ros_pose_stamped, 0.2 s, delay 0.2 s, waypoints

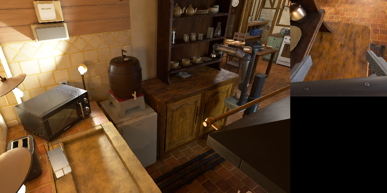R 433 56 337, 25 -72 -65, -96 -28 -6, 110. Base. Camera -1173 2116 1062, 76 -44 -48, -50 -86 -1
pose: {position: {x: 0.4330, y: 0.0558, z: 0.3371}, orientation: {x: 0.721, y: -0.553, z: 0.350, w: 0.229}}
gripper: {position: 0.1100}
base: {forward: 0.0000, left: 0.0000, turn_left: 0.000}

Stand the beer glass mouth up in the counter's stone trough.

pose: {position: {x: 0.4350, y: 0.0556, z: 0.3445}, orientation: {x: 0.717, y: -0.563, z: 0.351, w: 0.215}}
